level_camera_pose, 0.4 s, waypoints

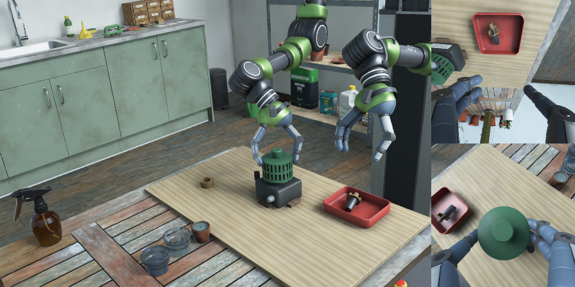R 113 496 998, -4 85 -52, -100 0 6, 71, tips 0 -44 145, 12 44 147, -12 44 146. L 282 427 870, -37 88 -29, 59 -2 -81, 70, tips 0 44 146, 12 -43 147, -12 -43 147. Camera 1381, -4 40 92, 100 10 0
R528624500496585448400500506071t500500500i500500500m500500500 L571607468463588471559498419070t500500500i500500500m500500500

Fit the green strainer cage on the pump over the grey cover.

R528630500496585448400500506056t500538490i500469494m500468493
